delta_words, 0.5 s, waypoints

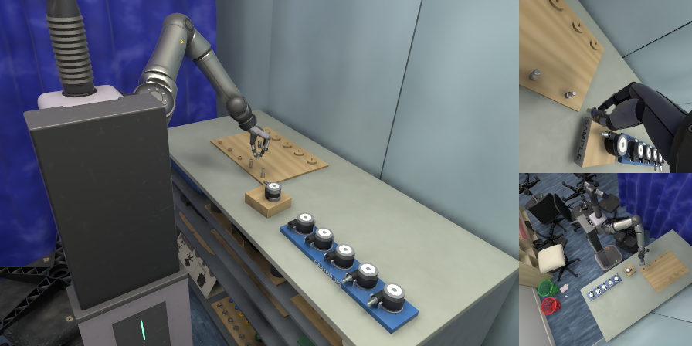R 22 629 1205, -6 99 -14, 97 9 23, 1, tips 13 30 105, 13 48 106, 6 38 54, -9 35 48. Base. Camera 763, 2 51 86, 100 -4 0

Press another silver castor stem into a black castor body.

R right 65 up 13 near 176 tipaway 22 cw 29 tipleft 4 close 1t501509497i501491497m500500500r500500500 B500500500
